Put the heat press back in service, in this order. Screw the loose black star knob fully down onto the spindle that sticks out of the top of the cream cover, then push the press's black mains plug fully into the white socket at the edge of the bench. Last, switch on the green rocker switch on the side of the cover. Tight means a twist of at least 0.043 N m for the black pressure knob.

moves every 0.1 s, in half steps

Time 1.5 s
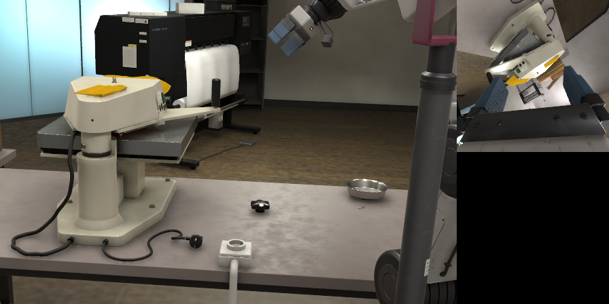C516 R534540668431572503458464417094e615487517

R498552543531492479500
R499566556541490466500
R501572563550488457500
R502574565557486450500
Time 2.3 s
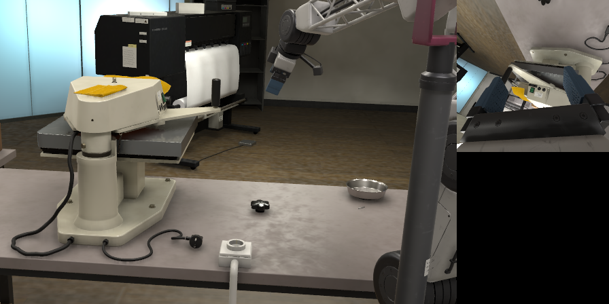C516 R534569691471585544484541410094e612487532

R494610572533446456500
R494616572527440456500
R495622570525436457500
R493624564519434457500
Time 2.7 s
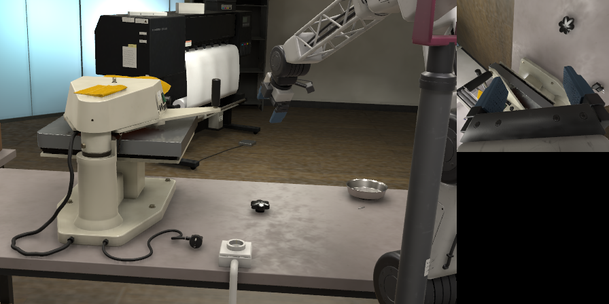C516 R533595708477583551542556428094e604489550

R493624558514434457500
R495628553504434458500
R499628545493436458500
R499628534478438457500
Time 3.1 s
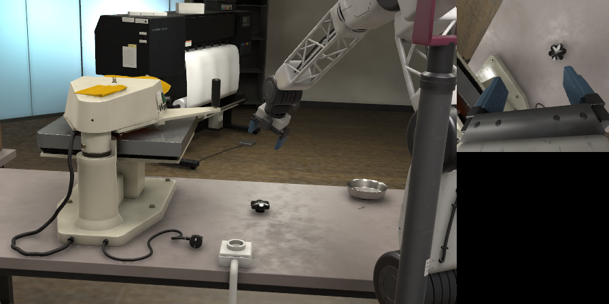C516 R532619717480588543580540455094e594494572

R499624528468440458500
R500624519462444465500
R501624515461450469500
R501612508466458476500
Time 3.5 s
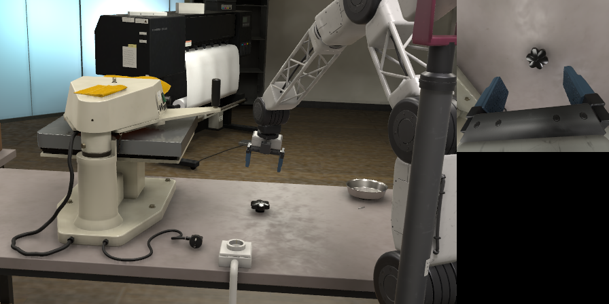C516 R532644722493599514599509486094e584502598

R501594504475468483500
R501566502484478491500
R501542502492488496500
R500522500497494499500
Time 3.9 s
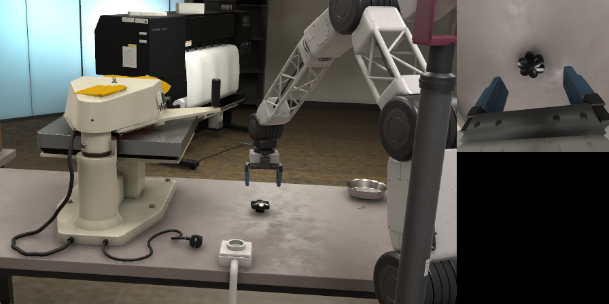C516 R532660722500600500600500504094e578509612

hold
hold
hold
R499508498500500500490
R498520494
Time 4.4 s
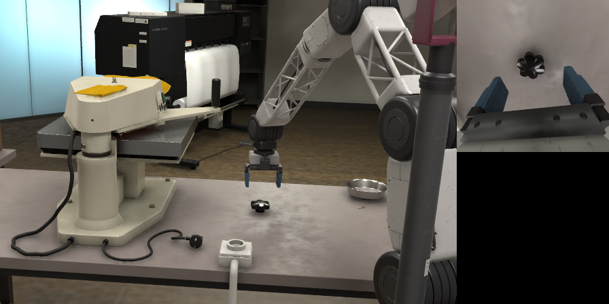C516 R532661722500600500600500504094e578510612

R497536491
R496548489500498500500
R496556489
R495558491
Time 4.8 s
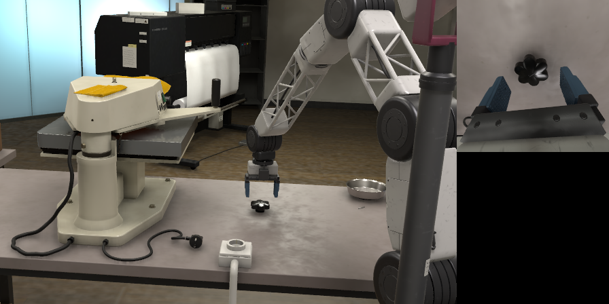C516 R531669720500600500600500505084e576513616

R496550495
R499540496
R500526500
R500518500
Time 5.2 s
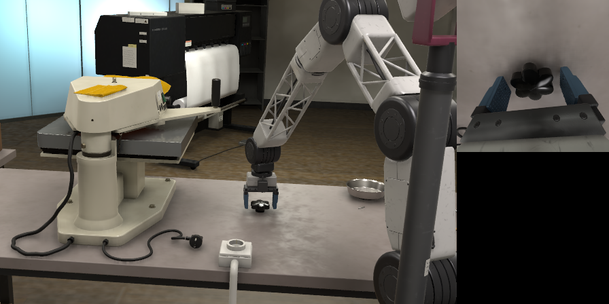C516 R531679719500600500600500505084e574516620

hold
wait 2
R500500500500500500471
hold
hold
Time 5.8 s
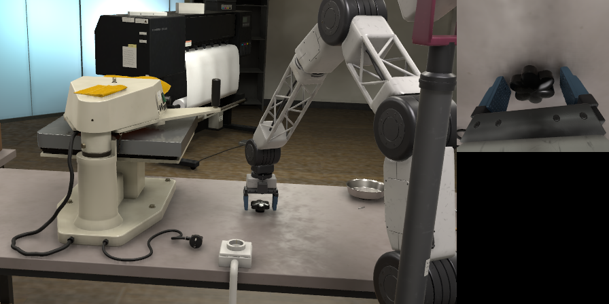C516 R531680719500600500600500505084e573517620

hold
hold
hold
hold
hold
R500500500500500500492
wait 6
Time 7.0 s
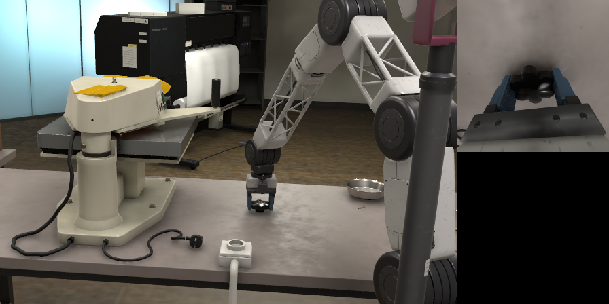C516 R531680719500600500600500505060e573517620

R500492500
R500482500
R498460501501496502500
R496438501503490501500
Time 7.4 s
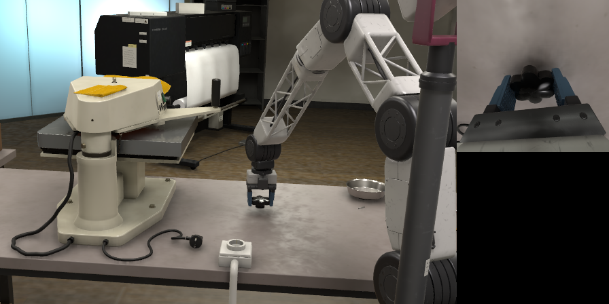C516 R530674719500600500600500507060e574515618

R492412503510478503500
R489394504517468505500
R484384503525458506500
R479382505534452507500
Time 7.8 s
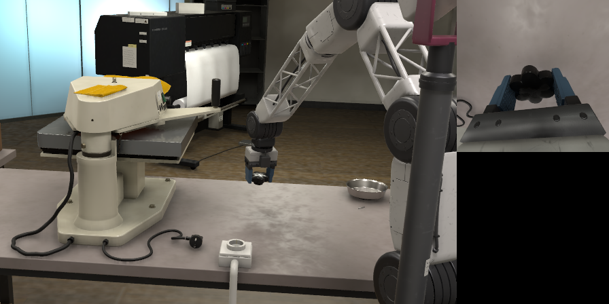C516 R528652720495599514595501532060e580506604

R473386507545446507500
R469388509551444505500
R464390506551442499500
R458388507547440494500
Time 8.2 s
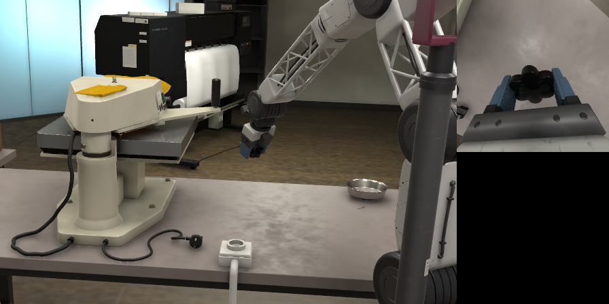C516 R521629722482589542574485565060e586498586

R451388505541434485500
R446388502537430478500
R439388501532428470500
R435390502528426465500
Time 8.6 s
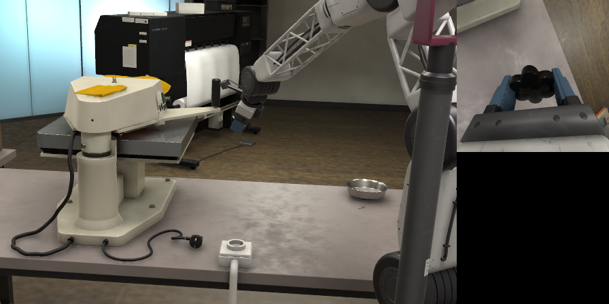C516 R509606722472581552530456585060e590494575

R426394501526426461500
R422400500526424459500
R413404499526424459500
R409408500528424458500
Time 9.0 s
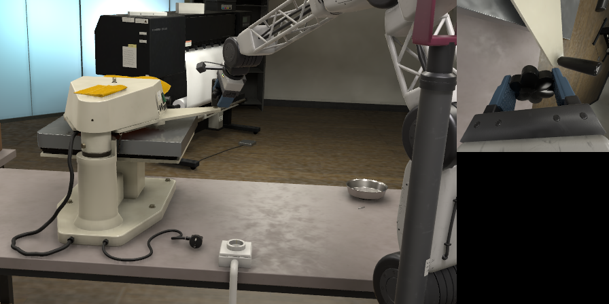C516 R495587722469581550476442578060e588492573

R404412498528424460500
R400420499527424463500
R394428499523426462500
R391436498518428460500
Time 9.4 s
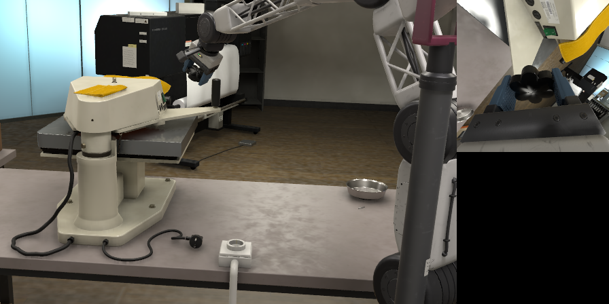C516 R471569722465582546422447534060e582493577

R390444496509430459500
R392452496500432458500
R401464495490440459500
R409472494484446461500
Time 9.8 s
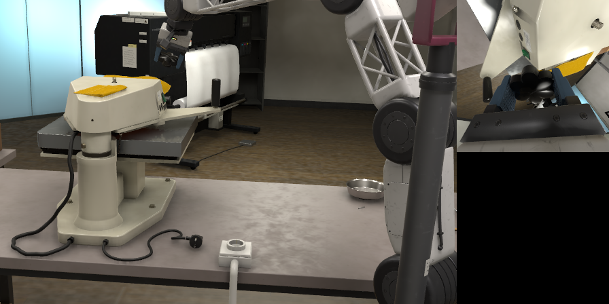C516 R450559721474592529404474494060e568497588

R405478495480448462500e405562574
R397480496476448462500e389588582
R392486494477450464500e380604585
R392492494479456469500e378612580
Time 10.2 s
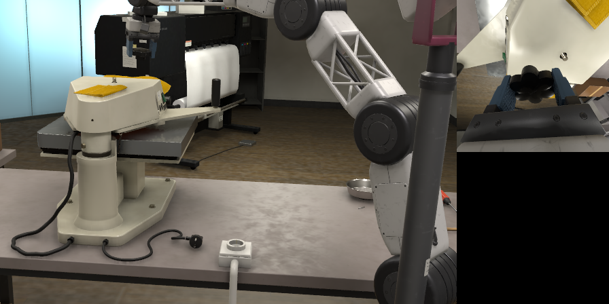C516 R431556720490599510407494464060e546513604

R401494495484466480500e394600565
R417500500490478489500
R441500500494488494500
R464502500
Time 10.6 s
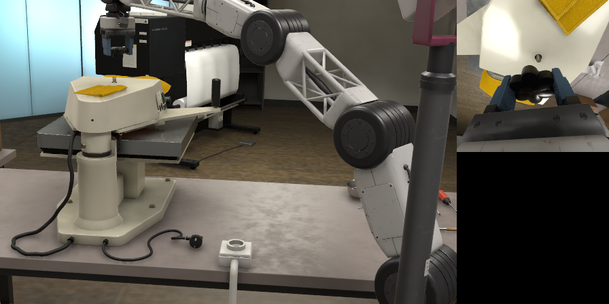C516 R413555720500600500415500448060e527529615

R483502500e487502505
R494500500
hold
hold
hold
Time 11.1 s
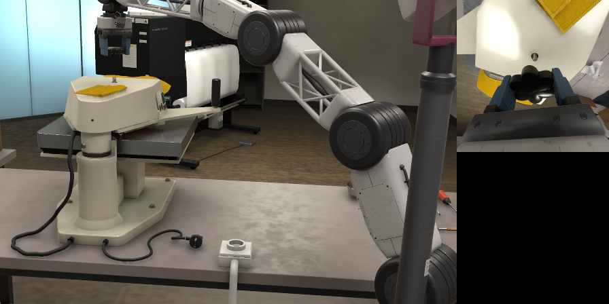C516 R411555720500600500415500448060e526529616

R499510498
R499520498500498500500
R497534497
R497542497
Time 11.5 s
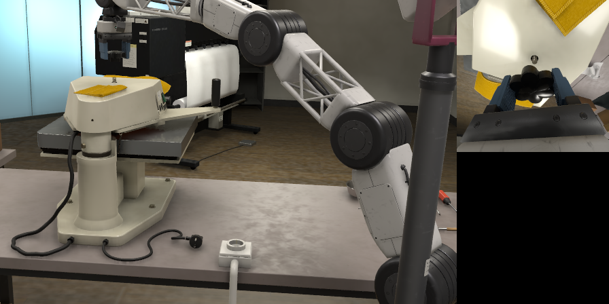C516 R411559720500600500415500447060e526529616

R496550495
R497548497
R497542499
R500530500
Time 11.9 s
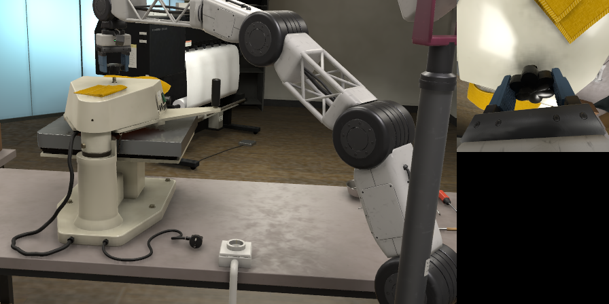C516 R410569719500600500415500447060e526530615

R500520500
R500514500
R500510500
R500508500
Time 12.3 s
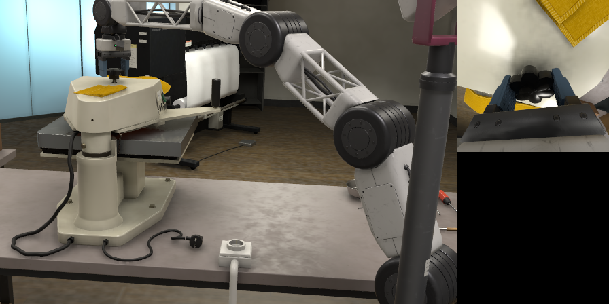C516 R410572719500600500415500447060e527530614

hold
hold
R500508500500540500500
R500508500500580500500
R500508500500600500500
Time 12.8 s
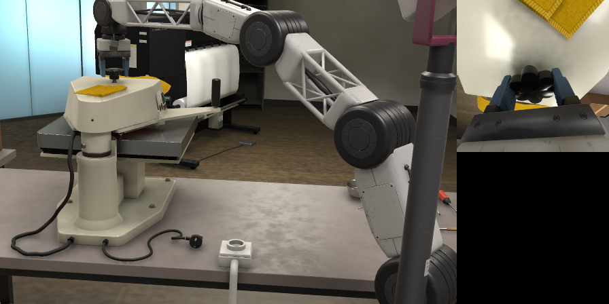C516 R410572719500600500404500472060e527529614

R500508500499600498500
R500506500500600500500
R500502500500600500500
R500502500500600500500
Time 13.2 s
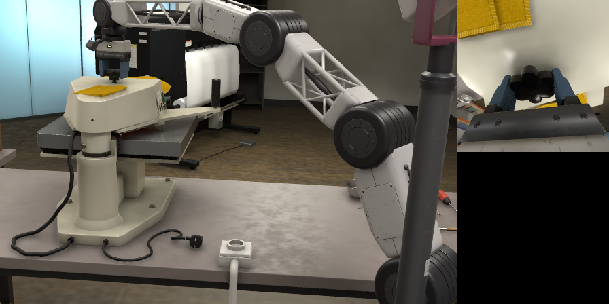C516 R410573719500600500406500533060e527529614

R500502500500600500500
R500502500500600500500
R500502500500600500500e500508500
R500502500500600500500
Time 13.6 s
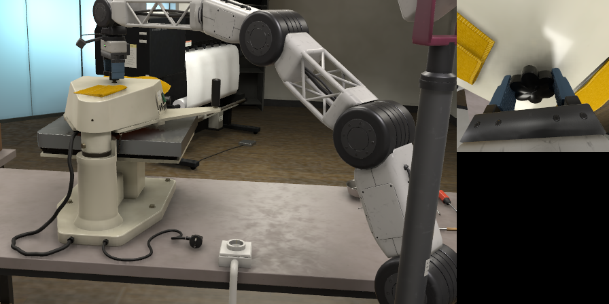C516 R410573719500600500459500591060e527530614

R500502500500600500500
R500502500500600500500
R500502500500600500500
R500502500500598500500
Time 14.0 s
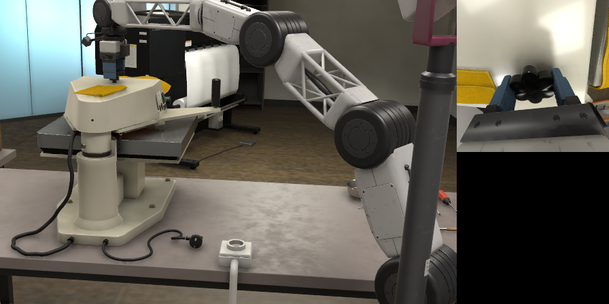C516 R410573719500600500530500595060e527530614

R500502500500598500500
R500502500500600500500
R500502500500600500500
R500502500500600500500
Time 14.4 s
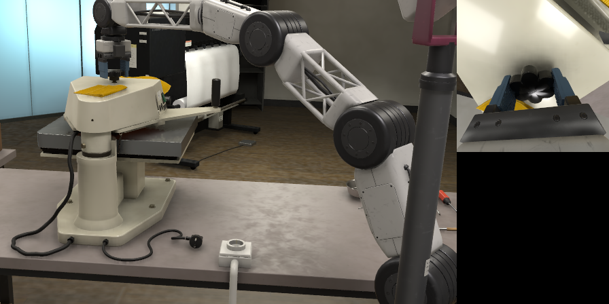C516 R410573719500600500585500553060e527530614

R500502500500600500500
R500502500500600500500
R500502500500600500500
R500502500500600500500
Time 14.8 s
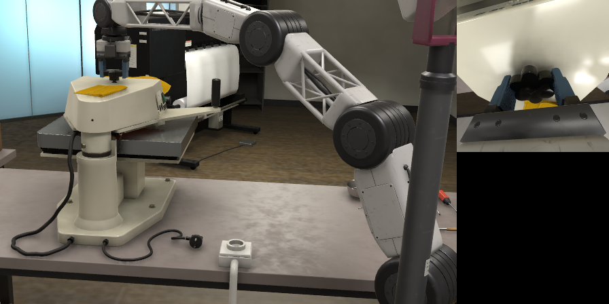C516 R410573719500600500600500492060e527529615

R500502500500598500500e500506500
R500502500500598500500e500506500
R500502500500600500500e500504500
R500502500500600500500
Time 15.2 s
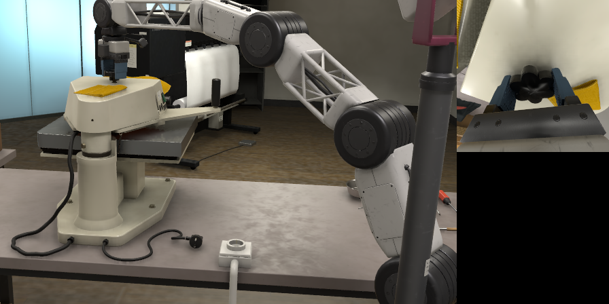C516 R410573719500600500564500423060e527530615

R500502500500600500500
R500502500500600500500
R500502500500600500500
R500502500500600500500
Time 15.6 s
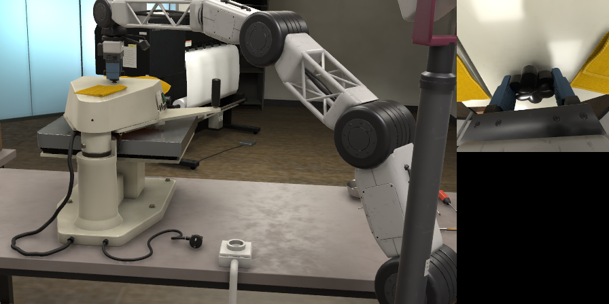C516 R410573719500600500506500400060e527530614

R500502500500596500500
R500502500500566500500
R500502500500530500500
hold
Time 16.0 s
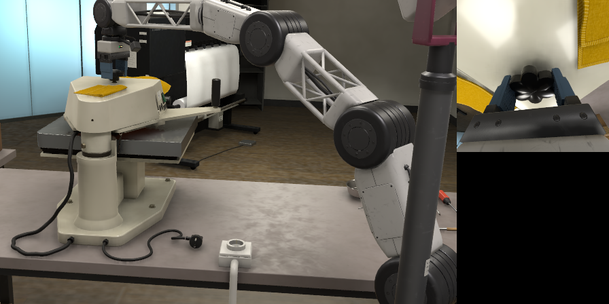C516 R410573719500600500451500413060e527529614

hold
R500502500500498500516
hold
hold
hold
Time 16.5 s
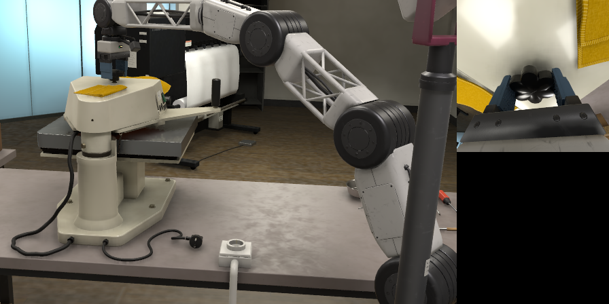C516 R410573719500600500451500413067e527529614

hold
hold
R500500500500496500500
R500500500500468500500
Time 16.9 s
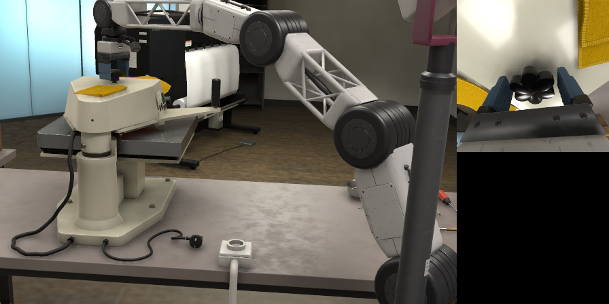C516 R410573719500600500452500412076e527529614

R500500500500430500500
R500498500500406500500
R500500500500398500500
R500500500500398500500
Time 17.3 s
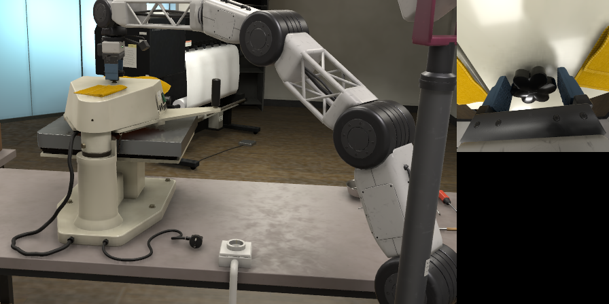C516 R410573719500600500509500400076e527529614

R500500500500398500500e500506500
R500500500500400500500e500508500
R500500500500400500500
R500498500500400500500
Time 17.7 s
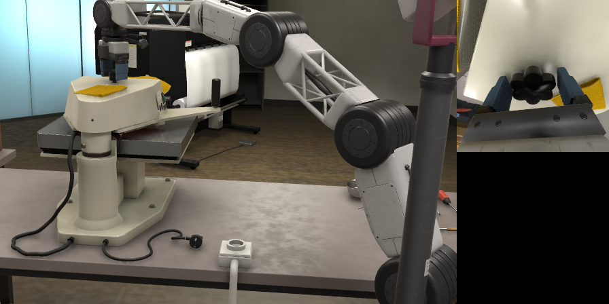C516 R410573719500600500573500432076e527530614

R500500500500398500500
R500500500500398500500
R500500500500398500500
R500500500500400500500
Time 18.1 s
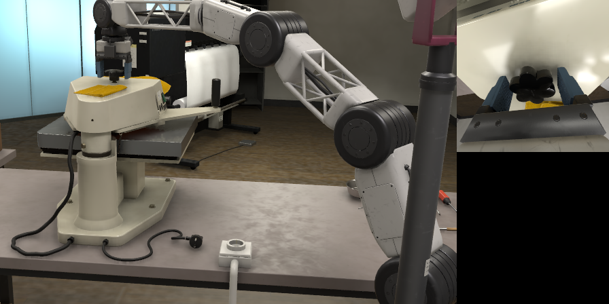C516 R410573719500600500600500498076e527530614

R500500500500400500500
R500500500500400500500
R500500500500398500500
R500500500500398500500
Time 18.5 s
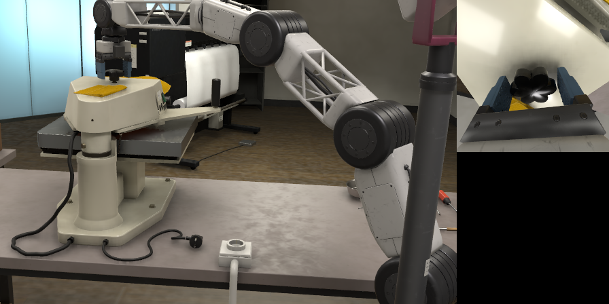C516 R410573719500600500576500565076e527529614

R500500500500400500500
R500502500500400500500
R500500500500398500500e500506500
R500500500500398500500e500508500
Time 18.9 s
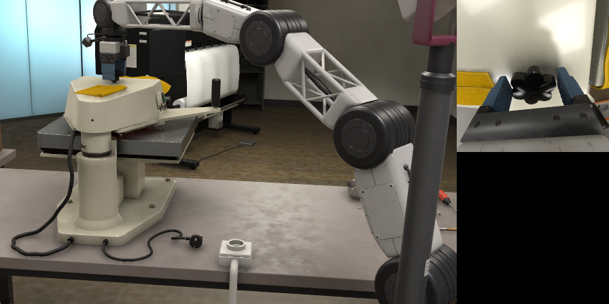C516 R410573719500600500514500599076e527530614

R500500500500400500500
R500500500500400500500
R500500500500400500500
R500500500500398500500
